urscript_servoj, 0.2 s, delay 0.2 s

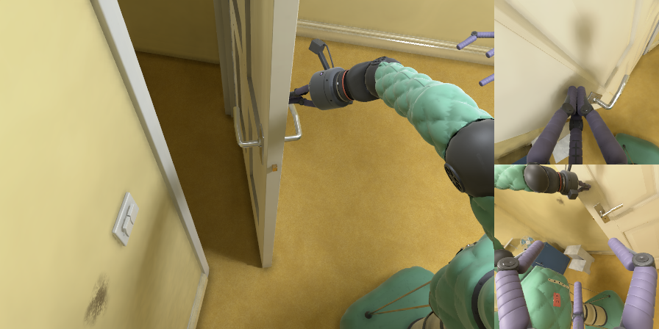R joints 26 23 17 99 55 78 46, 484 -157 1205, 9 98 -19, 98 -12 -15, 102. L joints -8 15 32 91 84 -47 103, 650 246 1187, 62 45 -65, 49 -86 -13, 2. Torso joints 362. Camera 167 646 2089, 39 -23 -89, -54 -84 -2
servoj([0.4475, 0.3971, 0.2953, 1.7357, 0.9647, 1.3680, 0.7979]) # right
rq_move(0) # right
servoj([-0.1431, 0.2547, 0.5510, 1.5923, 1.4663, -0.8162, 1.8062]) # left
rq_move(250) # left
set_torso([0.362])

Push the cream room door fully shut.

servoj([-0.0082, 0.3157, 0.5505, 1.4783, 1.3035, -0.8005, 1.8406]) # left
rq_move(255) # left
